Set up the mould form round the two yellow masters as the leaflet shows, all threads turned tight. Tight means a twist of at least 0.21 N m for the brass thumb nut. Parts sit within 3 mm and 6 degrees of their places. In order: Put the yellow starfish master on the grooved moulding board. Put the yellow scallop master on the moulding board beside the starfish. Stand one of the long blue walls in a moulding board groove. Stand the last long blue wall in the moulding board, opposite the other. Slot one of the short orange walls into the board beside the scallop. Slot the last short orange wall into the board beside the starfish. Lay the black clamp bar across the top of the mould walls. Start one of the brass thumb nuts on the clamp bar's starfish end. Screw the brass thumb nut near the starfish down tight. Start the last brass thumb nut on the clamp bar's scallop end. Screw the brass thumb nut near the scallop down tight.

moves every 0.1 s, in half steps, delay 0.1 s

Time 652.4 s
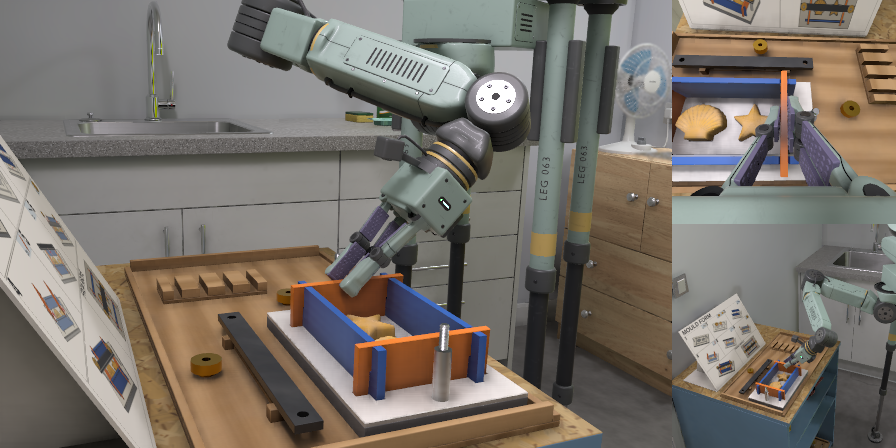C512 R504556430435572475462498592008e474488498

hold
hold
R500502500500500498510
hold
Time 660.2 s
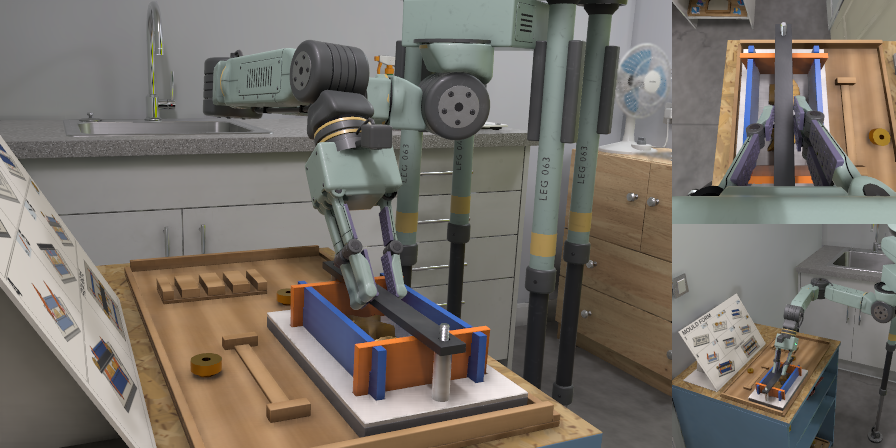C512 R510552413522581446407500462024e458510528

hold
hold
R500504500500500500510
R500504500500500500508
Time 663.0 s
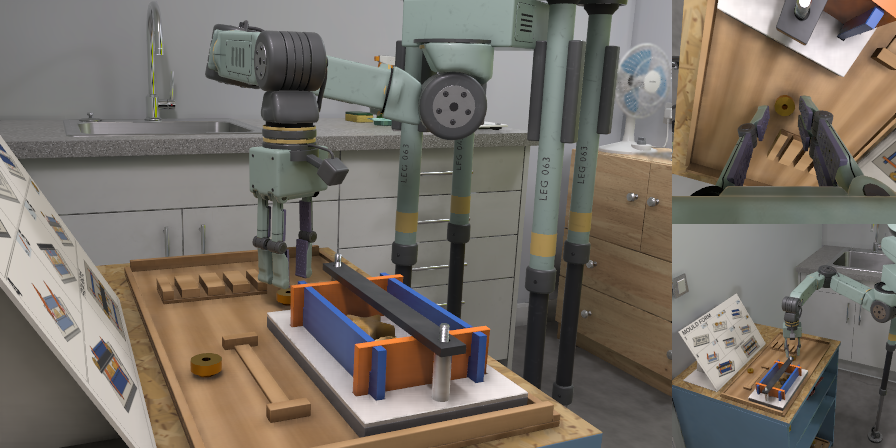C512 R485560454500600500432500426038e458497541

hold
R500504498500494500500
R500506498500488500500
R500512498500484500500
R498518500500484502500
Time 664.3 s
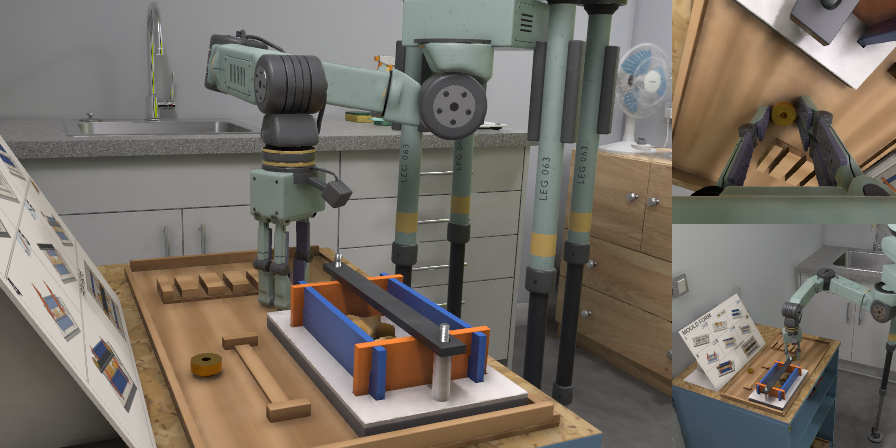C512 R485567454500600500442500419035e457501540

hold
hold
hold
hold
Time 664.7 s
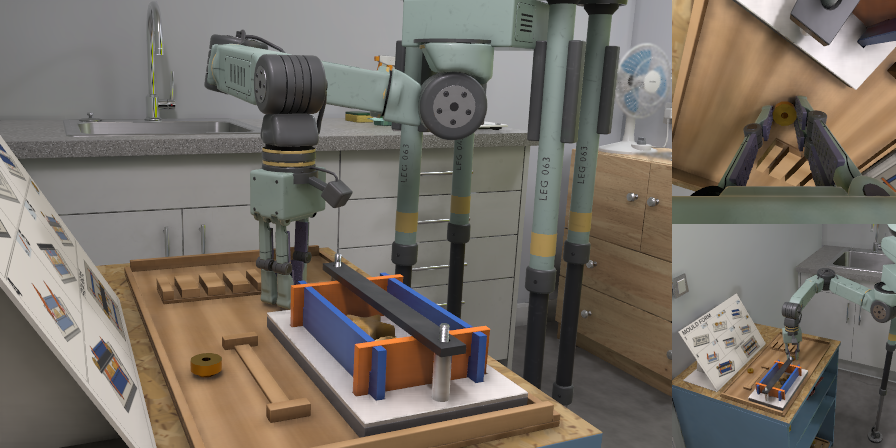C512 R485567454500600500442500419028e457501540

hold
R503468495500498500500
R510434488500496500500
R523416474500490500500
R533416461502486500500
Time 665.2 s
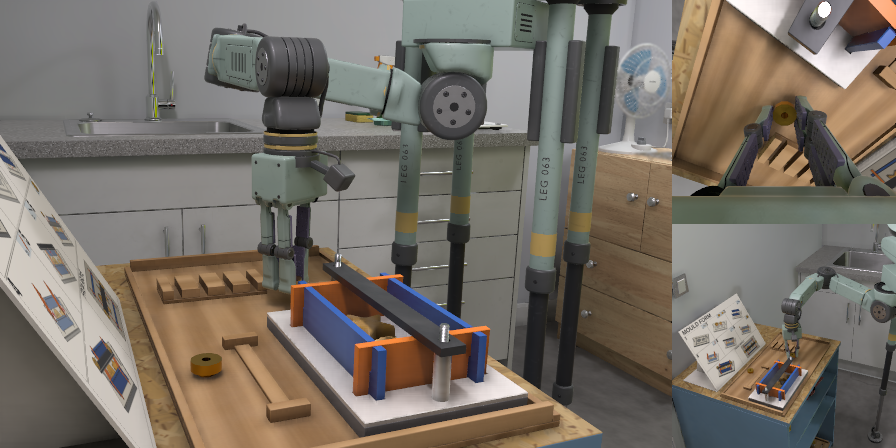C512 R486560453500600500443500418028e458497539

R541416451502482500500
R547422447500480500500
R545452451498482500500
R540484456500484500500
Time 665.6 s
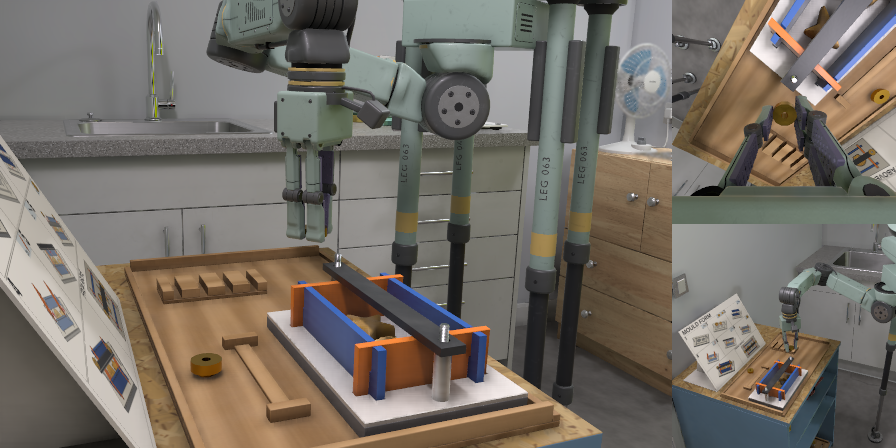C512 R494542443500600501454501411028e462489527

R523510474500490500500
R507522491
R498524500
R498520502
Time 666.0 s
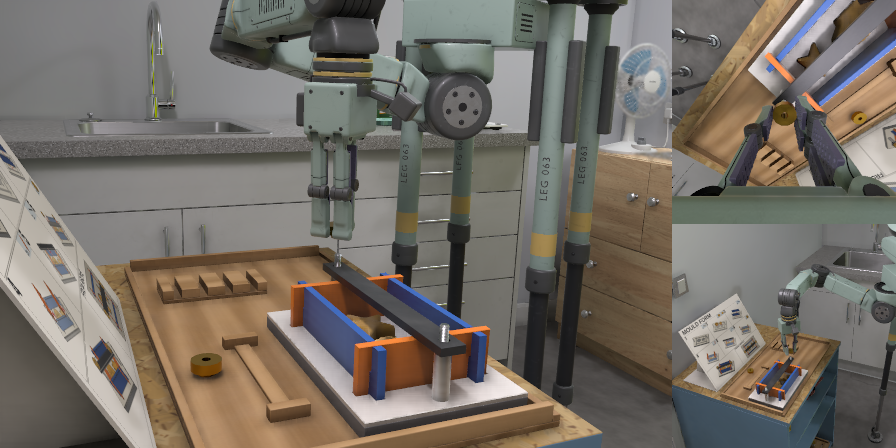C512 R500542437500600501461500408028e464489519

R500510500
hold
R500500500
hold
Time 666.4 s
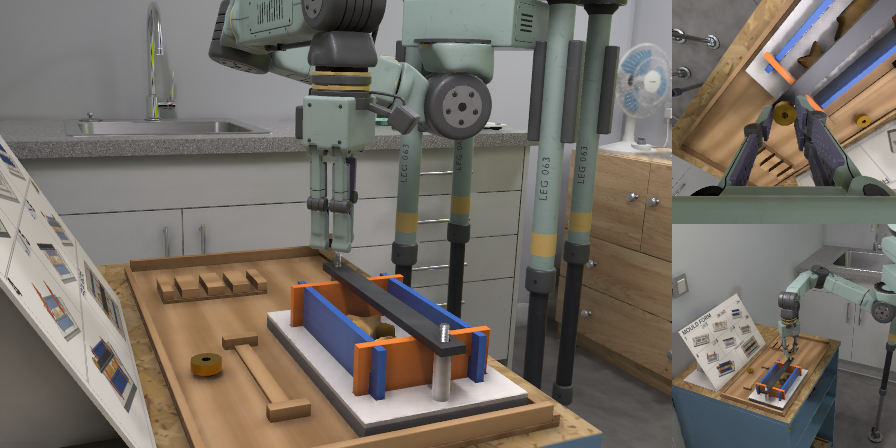C512 R500545437500600500461500408028e464490519

hold
R500506502
R501510504
R500512502
R500512500
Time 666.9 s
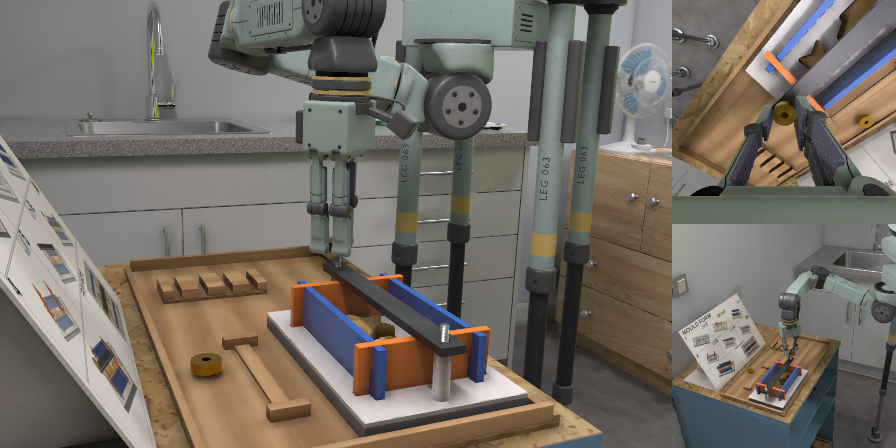C512 R500546437500600500461500408028e463491520

R500514500
R500512500
hold
hold
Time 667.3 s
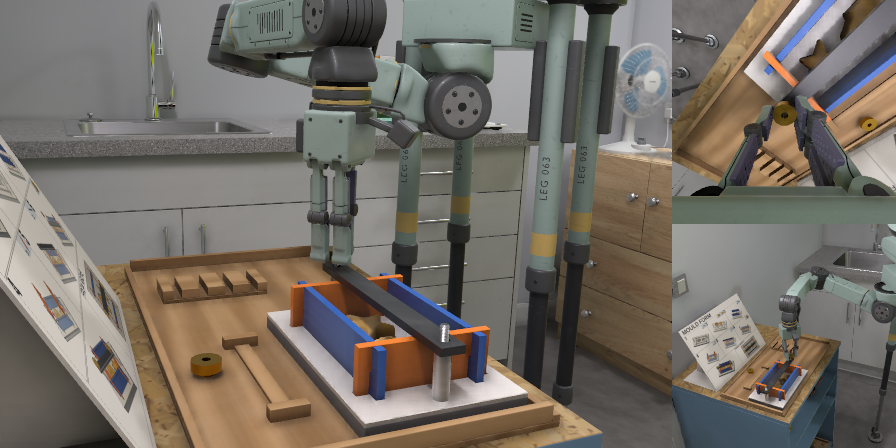C512 R500548437500600500461500408028e463492519

R500504500500540500500
R500504500498582500500e502490502
R500504500500598500500
R500502500500600500500
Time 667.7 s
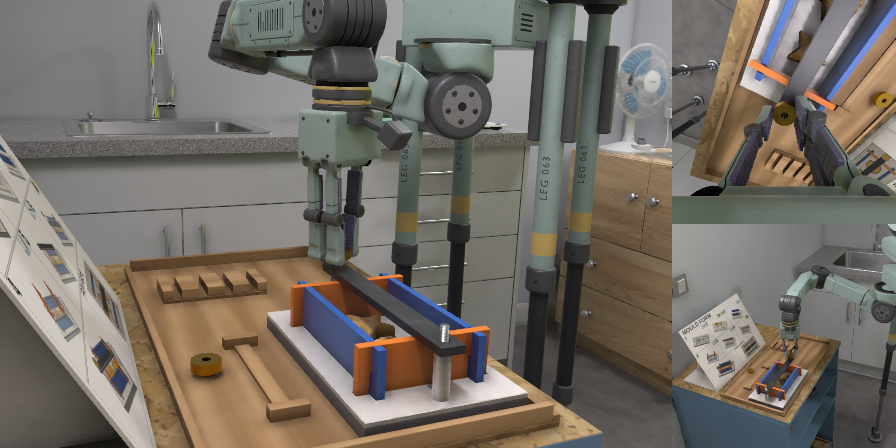C512 R500548437500600500429500429028e463491520

R500502500500600500500
R500502500500600500500
R500502500500600500500e502492502
R500502500500596500500e498508498
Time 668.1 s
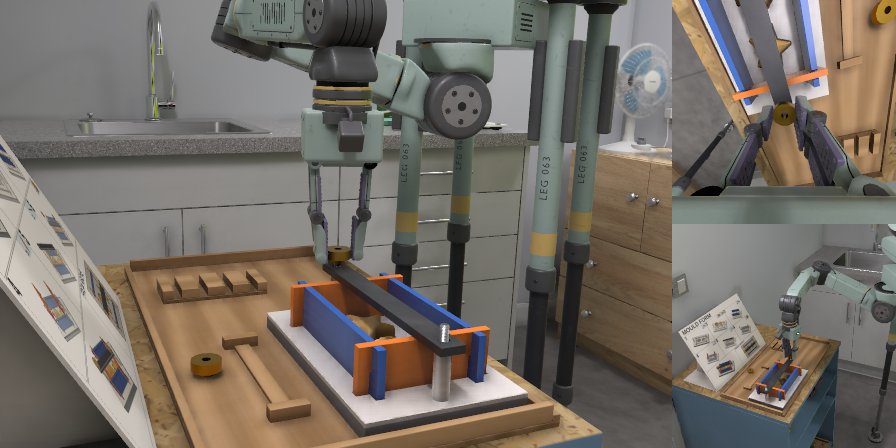C512 R500548437500600500400500497028e465485521

R500502500500598500500
R500502500500600500500e500500500
R498502500500598500500e498510498
R498502500500600500500
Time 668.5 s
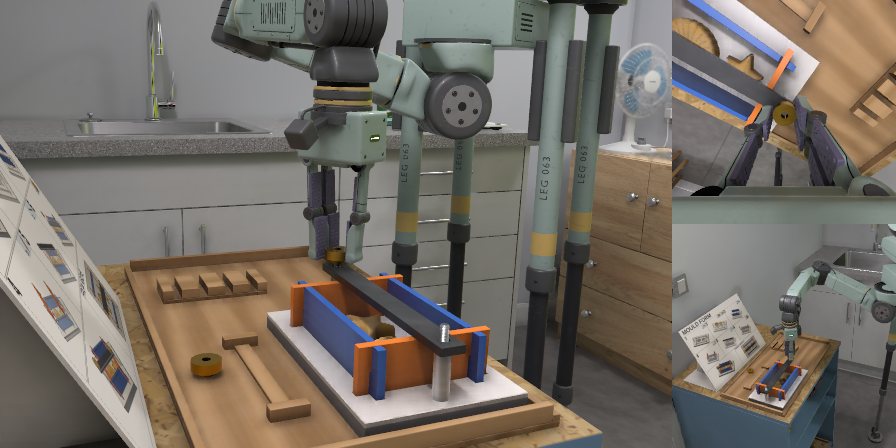C512 R500548437500600500425500566028e465485520

R498502500500598500500e500500500
R498502500500598500500e496510499
R498502500500598498500
R498502500500598498500e500500500
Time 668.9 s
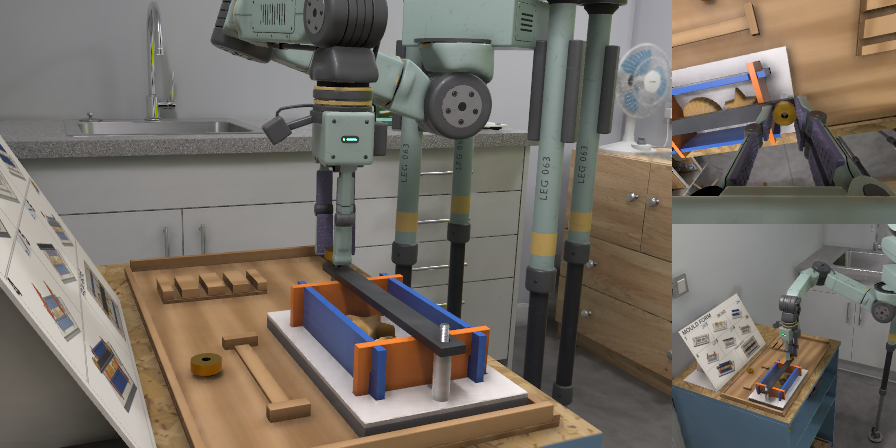C512 R500548437500600500489500599028e465486520

R498502500500598500500e498508498
R498502500500590500500
R498502500500558500500
hold
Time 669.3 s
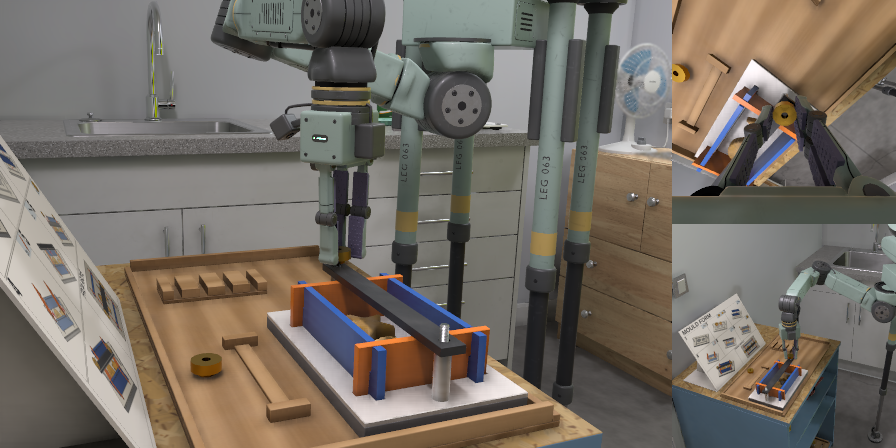C512 R500548437500600499555500584028e465485520

hold
hold
R500502500500454500510
R500502500500408502508
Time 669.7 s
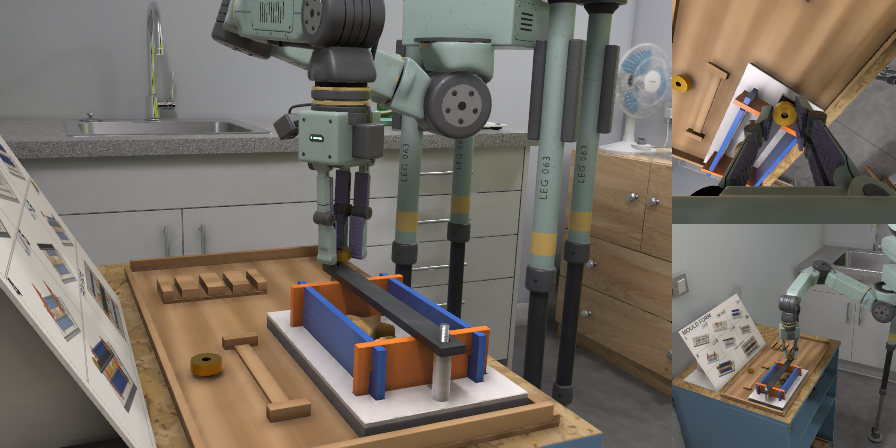C512 R500548437500600499554500584028e465484521

R500502500500390502500e491536493
R502500500500390500500
R500500500500390500500
R500500500500392500500
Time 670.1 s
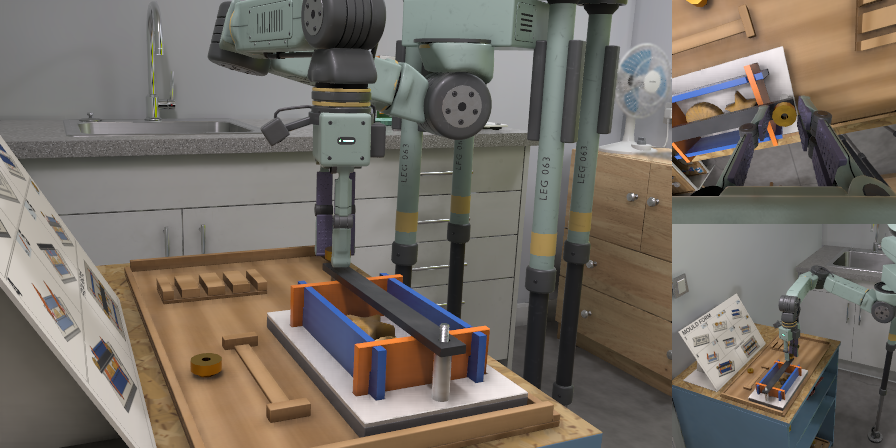C512 R500549437500600500476500597036e463491520

R502500500500390500500
R502500500500390500500
R500500502500392500500
R498500502500390500500
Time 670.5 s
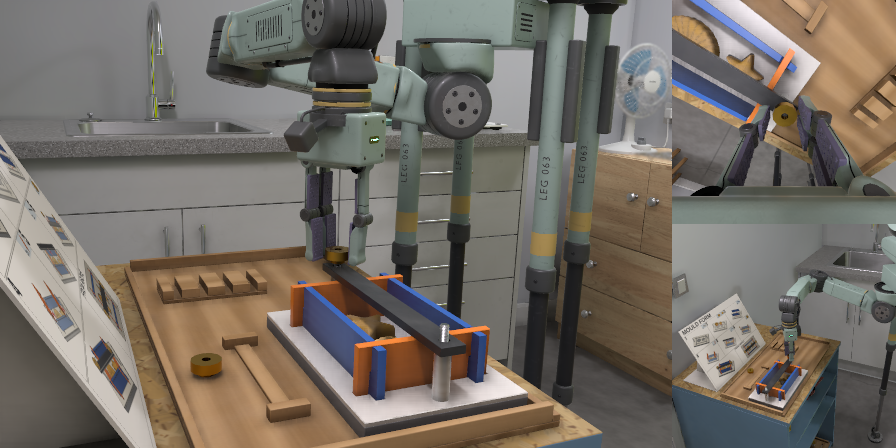C512 R500549437500600500412500548036e462496519

R500500502500392500500
R500500500500392500500
R500500500500390500500
R498500500500392500500e497524496
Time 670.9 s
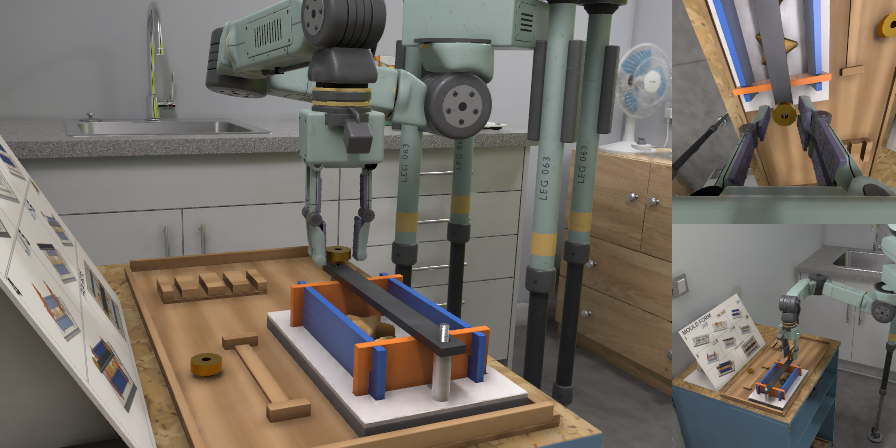C512 R500549437500600500405500468036e462500518

R500500500498390500500e500502500
R500500500498392500500e501488504
R500498500500392502500
R498500500500390500500
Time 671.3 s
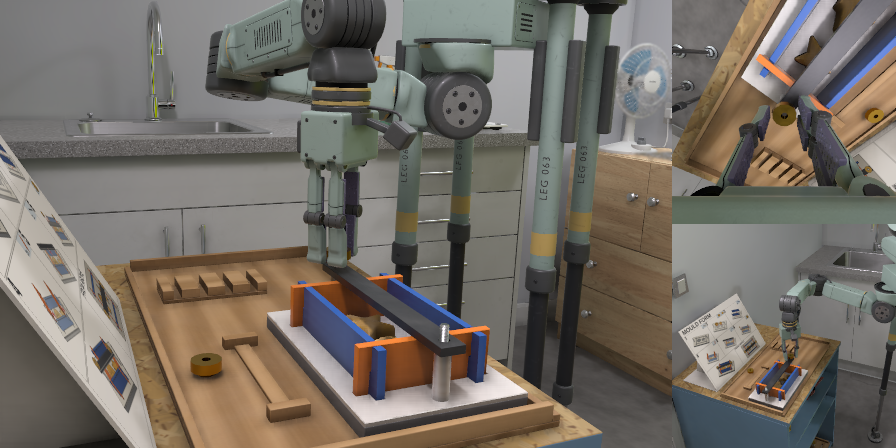C512 R500548437500600499460500408036e461501518

R498502500500390500500
R498500500500392500500e501488504
R500500500500392500500
R500500500500394500500
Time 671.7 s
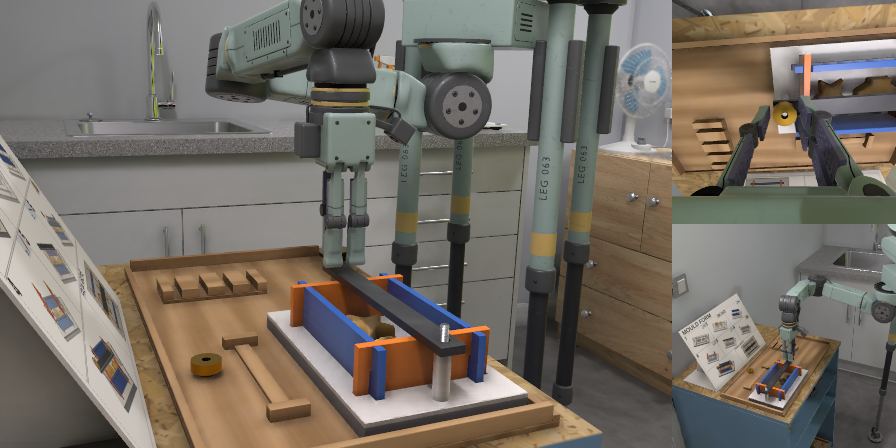C512 R500548437500600500541500409036e461502518

R502500498500390500500
R500500498500404502482e500498500
R500500500500482502500e503462508
R500500502500560500500
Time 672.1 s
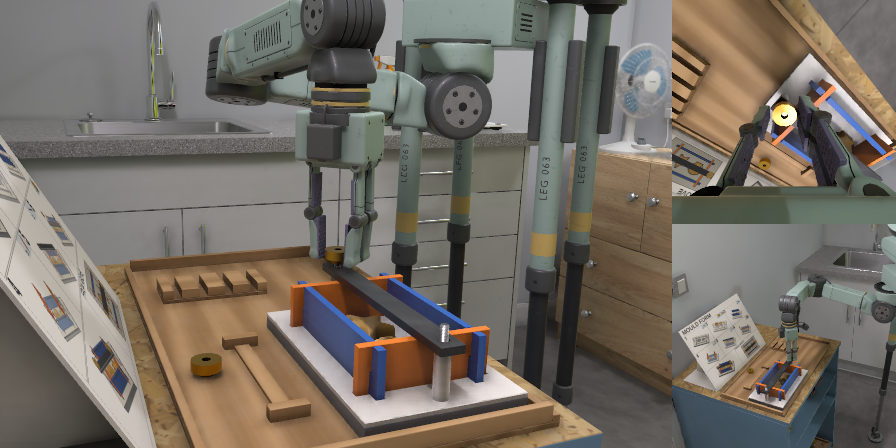C512 R500549437500600500590500456036e461503517

R500500502500594498500
R500500500500600498500
R500500500500602500500e505472505
R500500500500600500500
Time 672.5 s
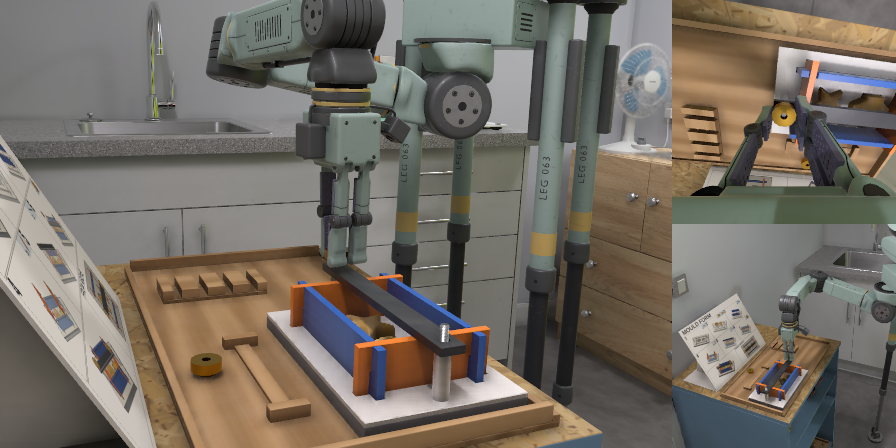C512 R500549437500600500541500409028e462496519

R500500500500600500500
R500500502500600500500e502490502
R500500502500602500500
R500498502502602500500
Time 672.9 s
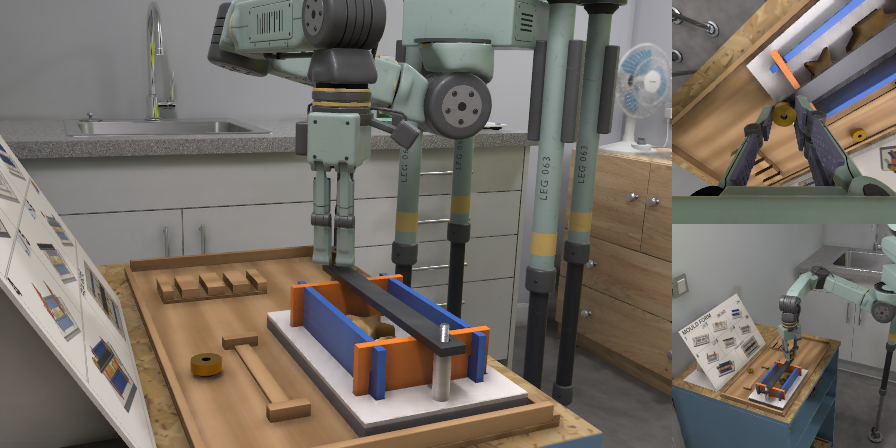C512 R500549437500600499466499406027e463491520

R500498500502600500500
R500498500500602500500
R500498500500600500500
R500498500500602500500e504490499
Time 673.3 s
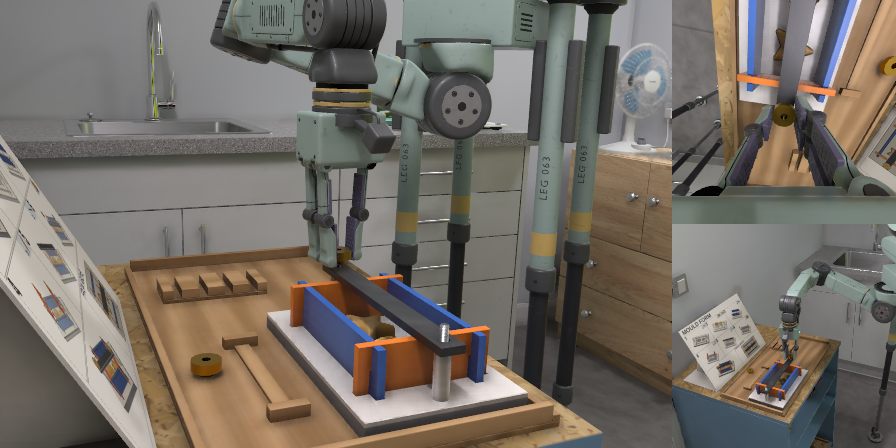C512 R500549437500600499410500456027e465486520

R500498500500602500500e500500500
R500498500500600498500e496510501
R500498500500602500500
R500498500500602500500e500504498
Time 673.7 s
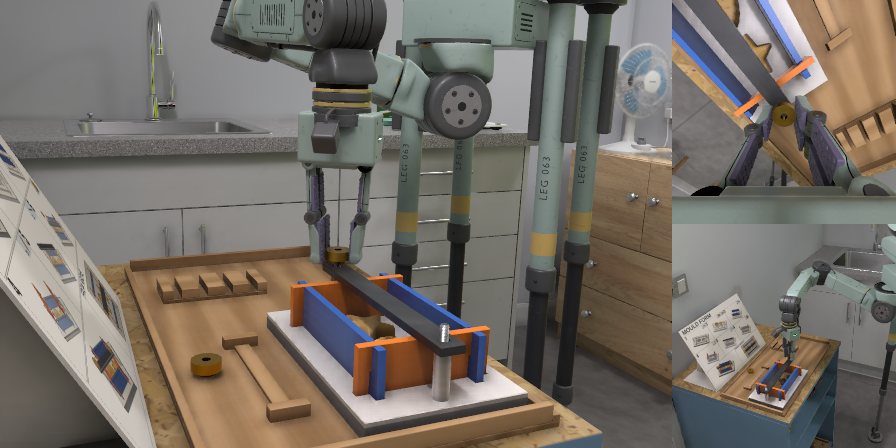C512 R500549437500600500405500531027e465485520

R500498500500600498500e496514499
R500498500500600498500
R500498500500604500500e500498500
R500498500500602500500e498508498
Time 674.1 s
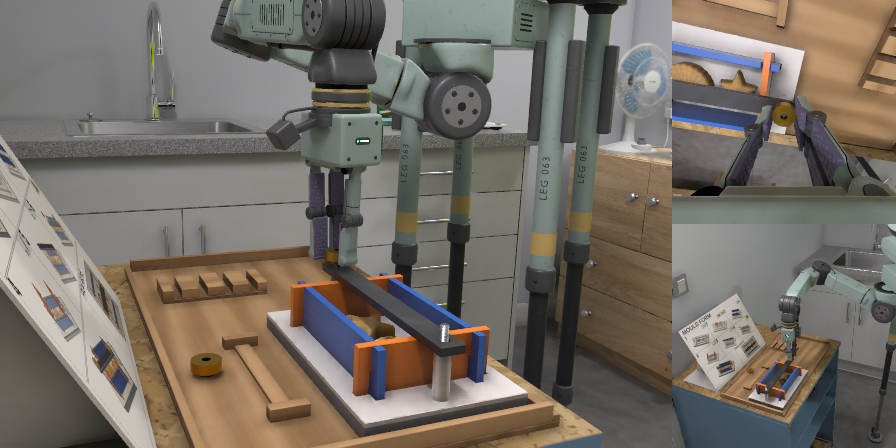C512 R500549437500600500453500588027e465485520

R500498500500602500500
R500498500500600500500e502496500
R500498500500602500500e498506500
R498498498500594500500
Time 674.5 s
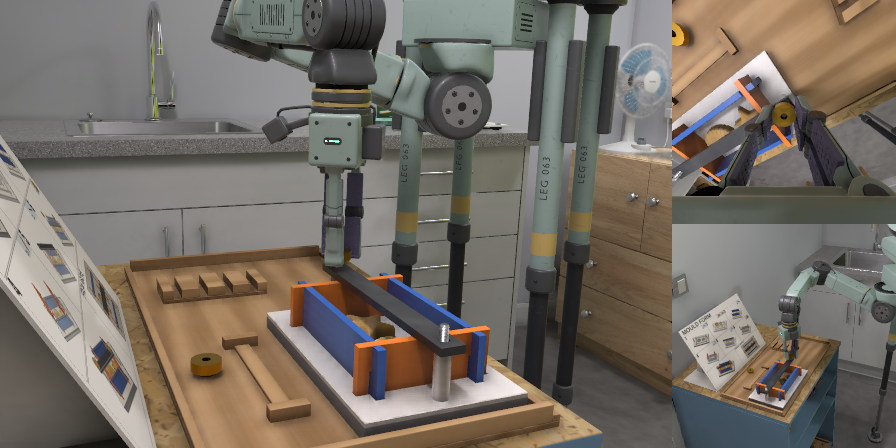C512 R500549437500600500529500596027e465485520

R500498498500558500500
hold
hold
hold
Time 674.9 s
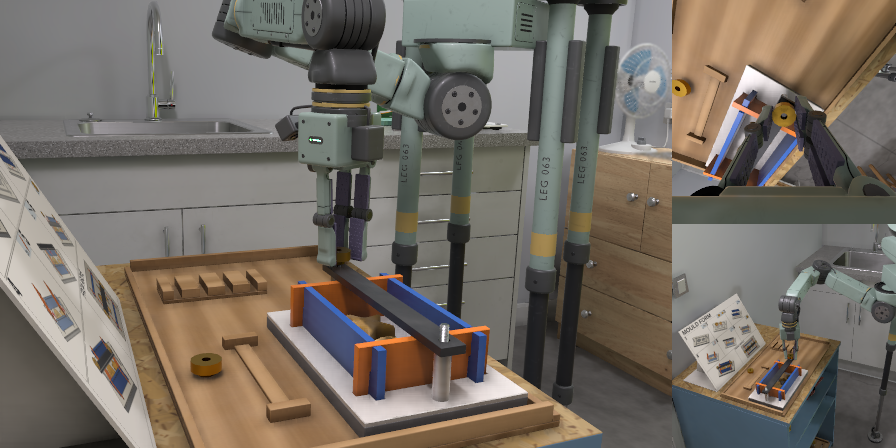C512 R500549437500600500561500580027e465484520

R500498498500458500510
R500498498500414500509
R500498498500396500500e490532497
R500500500500398500500
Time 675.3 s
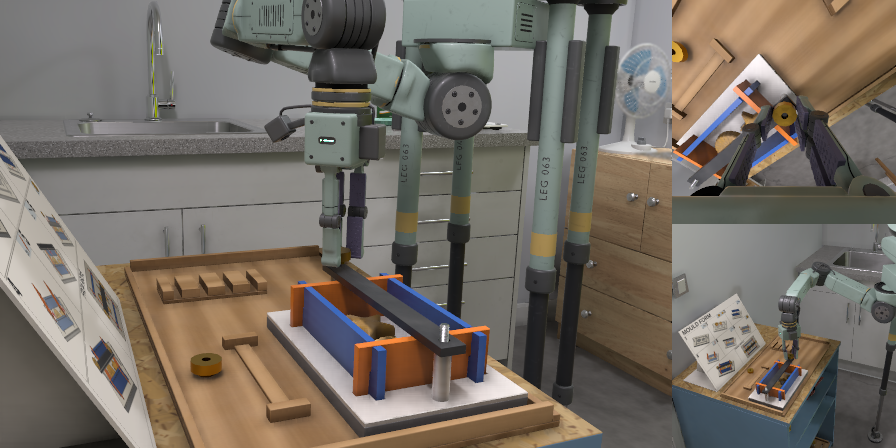C512 R500548437500600500523500597034e465486520

R500502502500400500500
R500502502500400500500
R500500500500398500500
R502500500500398500500
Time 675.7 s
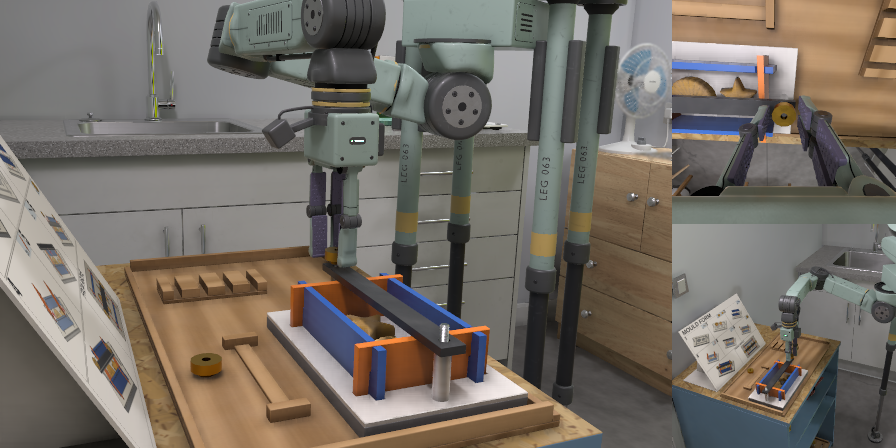C512 R500549437500600500449500586036e463492519

R502500500500400500500
R500500502500400500500
R500500500500400500500e495526497
R500500500500398500500
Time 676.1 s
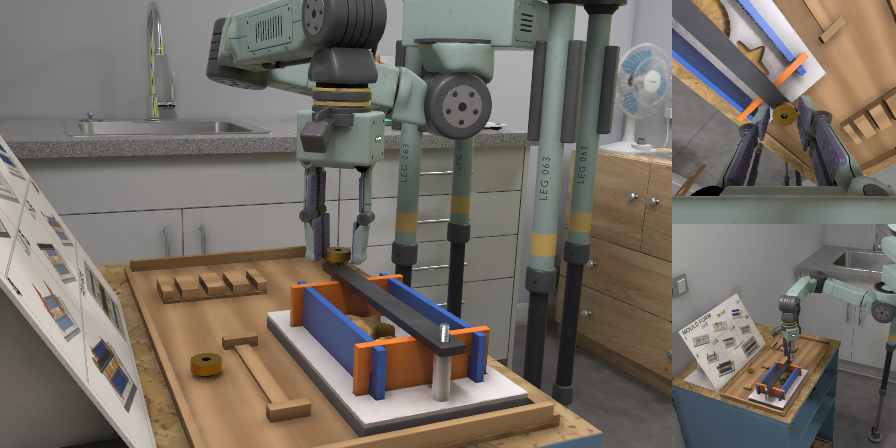C512 R500548437500600500404500526036e462497519

R500500500500400500500
R498500502500398500500
R500500502500398500500
R500500500500398500500
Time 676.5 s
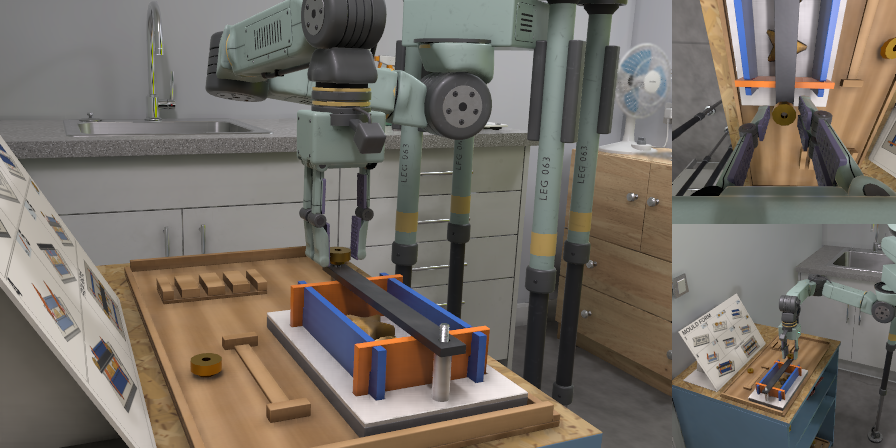C512 R500549437500600500413500451036e462501518

R500500500500400500500e501488504
R500500500500400500500
R498500500500400500500
R500502500500400500500
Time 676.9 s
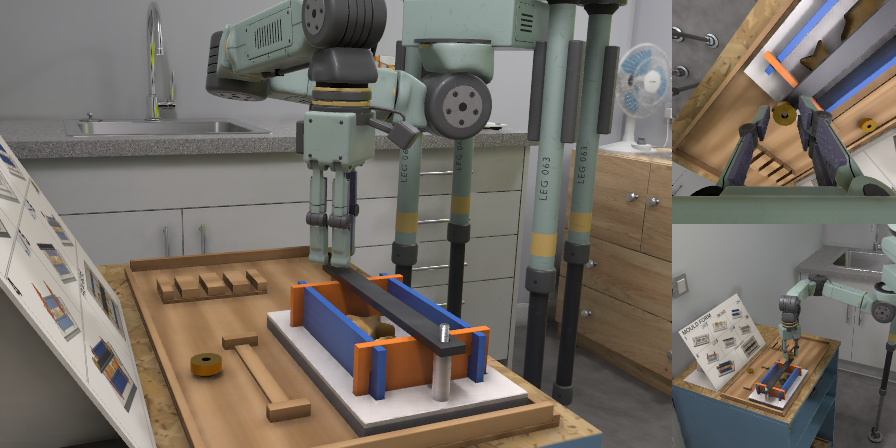C512 R500548437500600500471500404036e462501518

R500500500500400500500e500506498
R500498500500400500500e501480506
R498500500500398500500
R498500500500400500500
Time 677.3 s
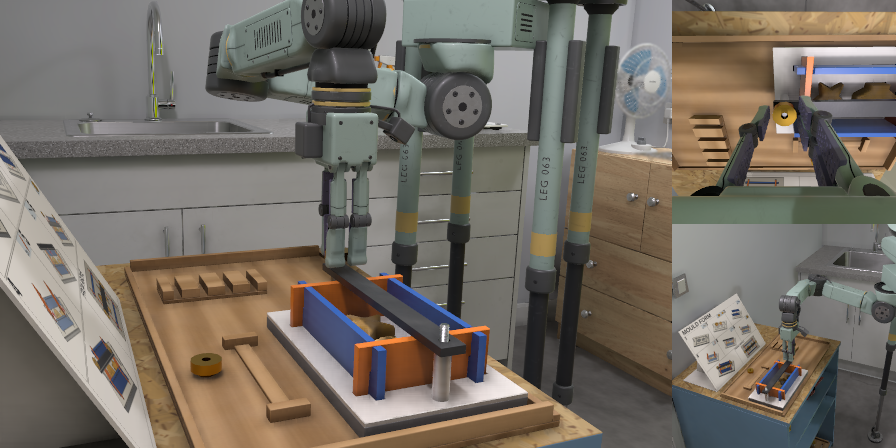C512 R500548437500600500547500411036e462501518

R500500498500402500500
R500500498500412500482
R500500500500482500500
R500500500500562500500
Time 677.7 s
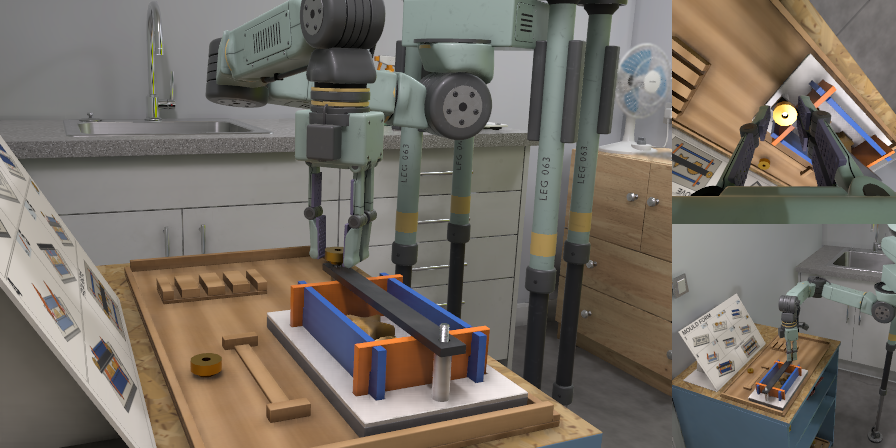C512 R500549437500600500590500457032e461504517

R500500502500596500500
R500500502500604500500
R500500502500600500500
R500500502500602500500
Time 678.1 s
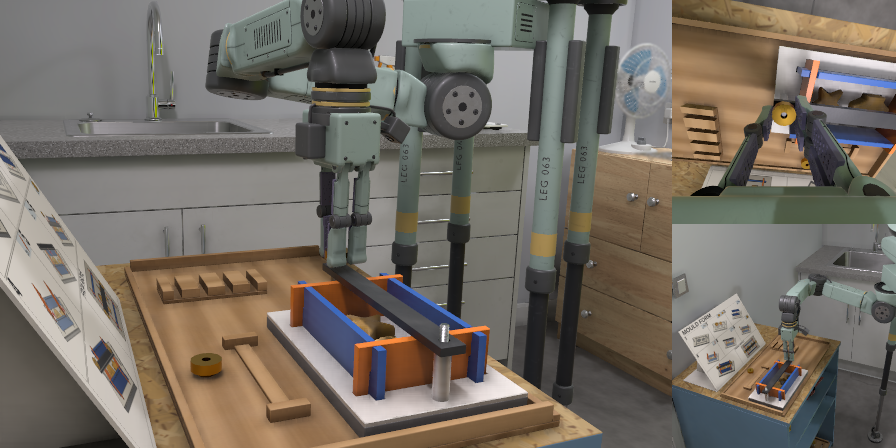C512 R500549437500600500540500408027e462501518

R500500502500600500500
R500500502500600500500
R500500502500602500500
R500500500500602500500
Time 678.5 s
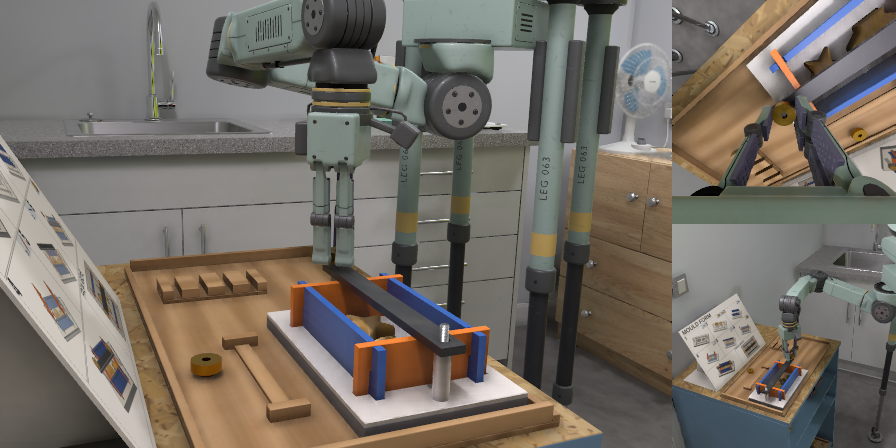C512 R500549437500600499466500406027e462496519

R500500500500600500500
R500500500500600500500
R500500500500602500500
R500500500500602500500
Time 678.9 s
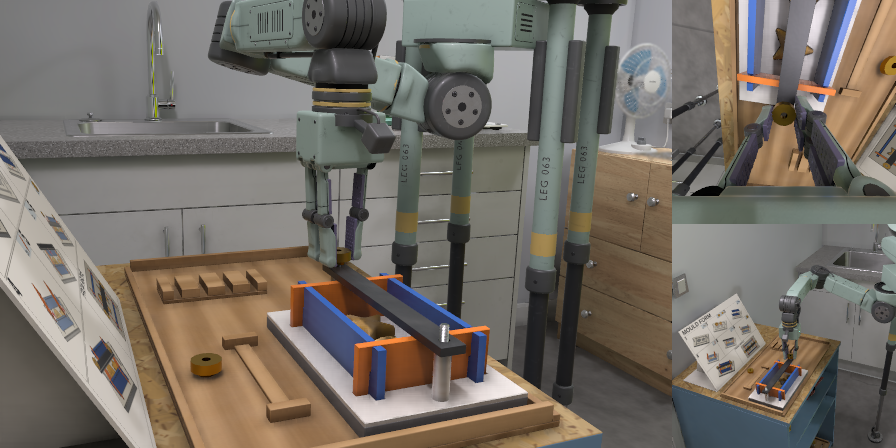C512 R500549437500600500410500456027e463491520

R500500500500602500500
R500500500500602500500
R500500498500600498500e500498500
R500500498500602500500e496510499
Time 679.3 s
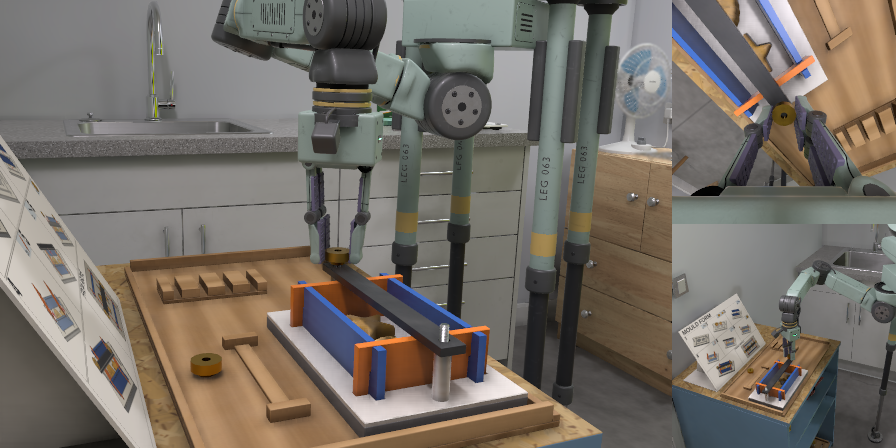C512 R500549437500600500405500531027e465485520

R500500498500600500500
R500500498500600500500e500500502
R500500498500604500500e498508500
R500500498500600500500
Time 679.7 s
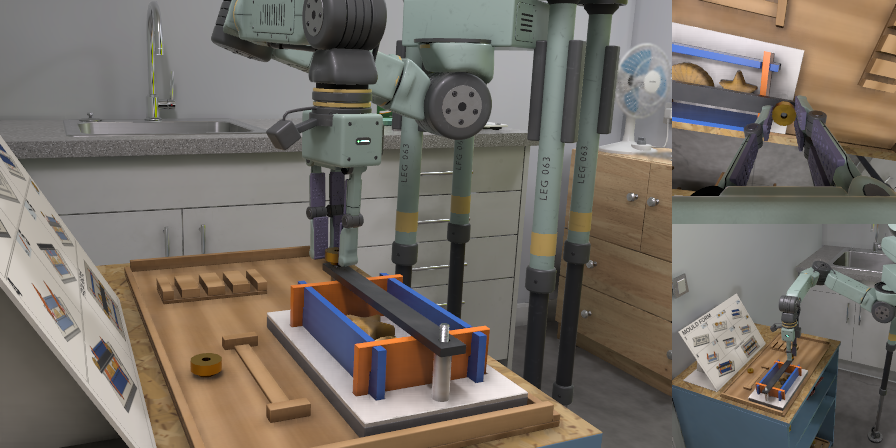C512 R500549437500600500453500588027e465486520

R498500498500602500500e500498500
R498500498500600500500e496508501
R498500498500602500500
R498500500500594500500
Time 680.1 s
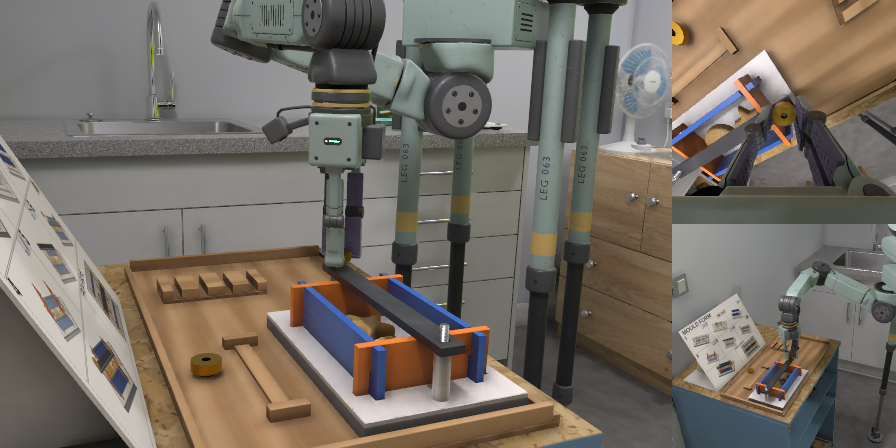C512 R500549437500600500529500596027e465486520

R498500500500558500500
R498500500500520500500
hold
hold
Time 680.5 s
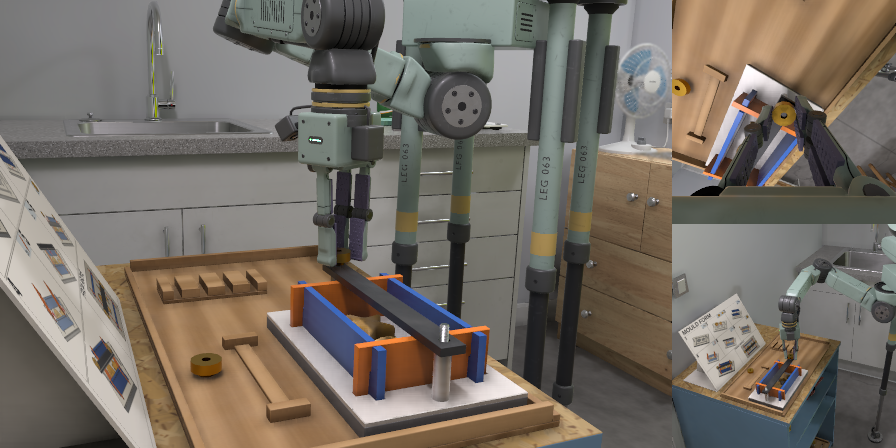C512 R500549437501600500561500580027e466482521

R498500500500454502510
R498500500500408502509e489532496
R500500500500390500500
R502502498500390500500
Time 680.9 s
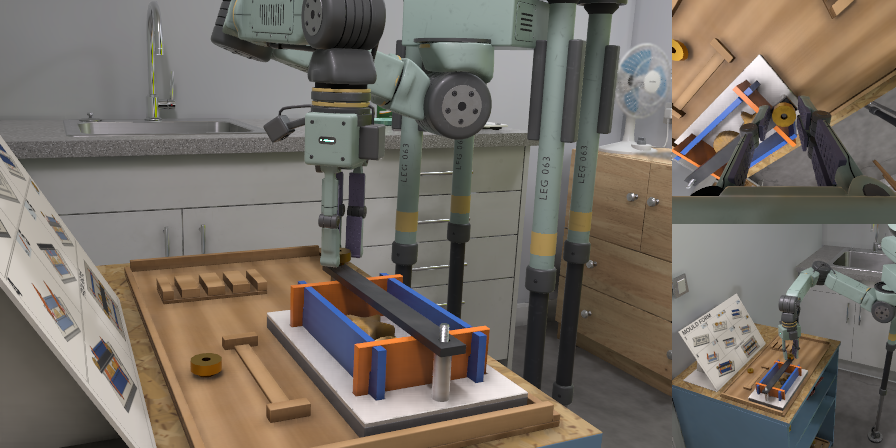C512 R500549437500600500520500598036e465486520

R502500500500392500500
R502500500500390500500
R500500500500392500500
R500500500500392500500
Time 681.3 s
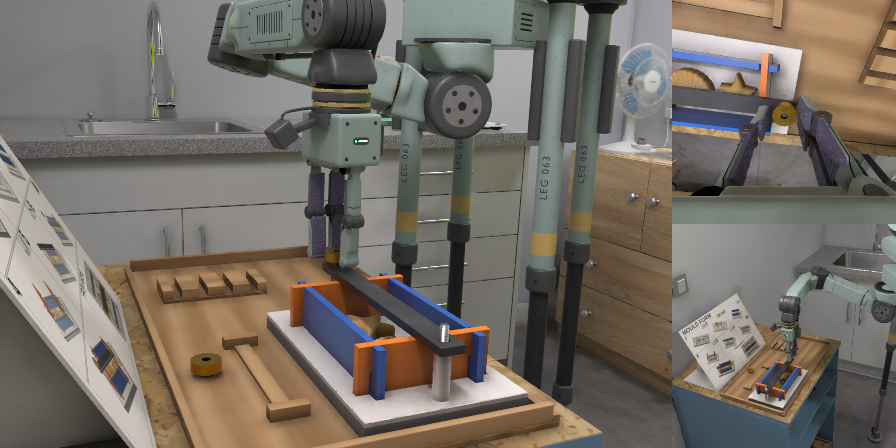C512 R500549437500600500441500581036e463492519

R500500502500390500500
R500502502500392500500
R500500500500392500500e495528497
R502500500500390500500
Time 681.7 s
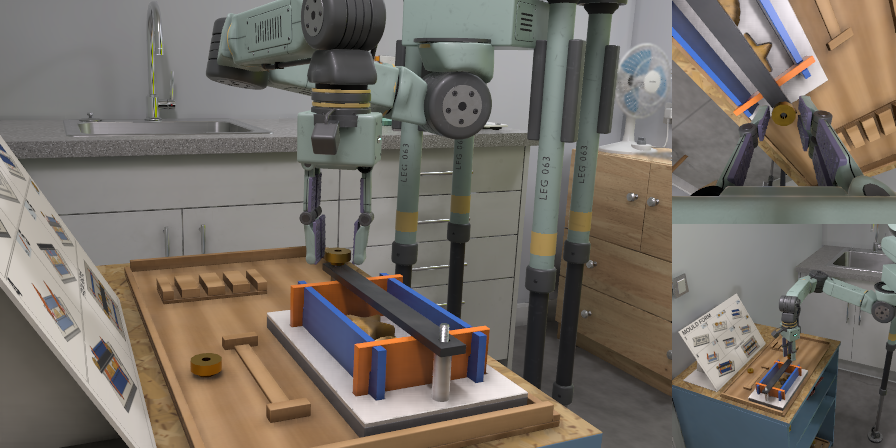C512 R500549437500600500401500510036e462497519

R500500500500392500500
R500500500500392500500
R498500500500390500500
R500500500500390500500
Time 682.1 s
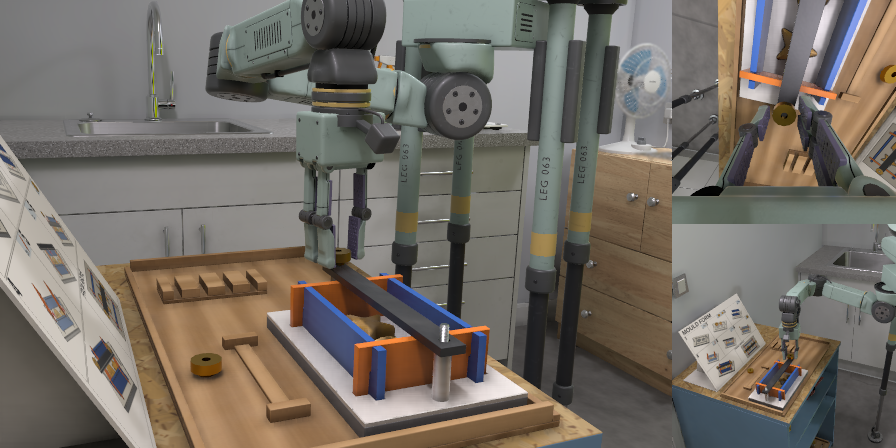C512 R500549437500600500425500433036e462502518

R500500500500392500500e501486504
R500500500500392500500
R498500502498392500500
R500502500500390500500
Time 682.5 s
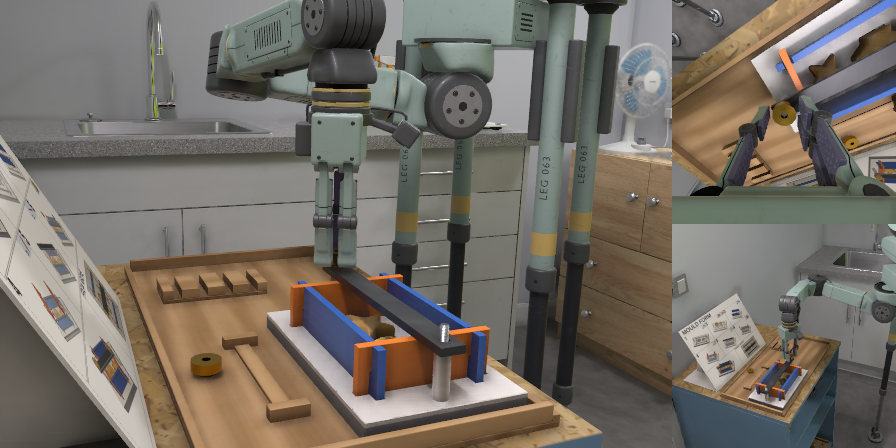C512 R500549437500600500499500400036e462501518

R500500500500392502500e500492502
R500498500500390500500e502482502
R498498500500390500500
R498502498500406500482
